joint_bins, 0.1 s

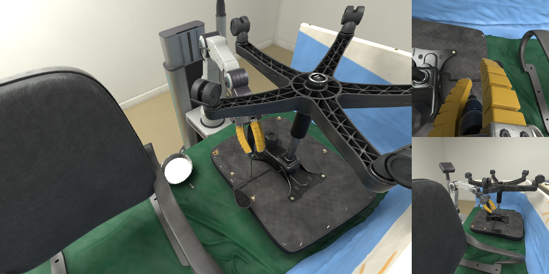R joints 17 8 93 32 -30, 559 -153 1008, 70 -22 -68, 7 -93 37, 32. Torso joints 263. Camera 837 -494 1549, -59 33 -74, 56 82 -9

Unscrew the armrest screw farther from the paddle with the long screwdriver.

128 129 125 133 129 77 128
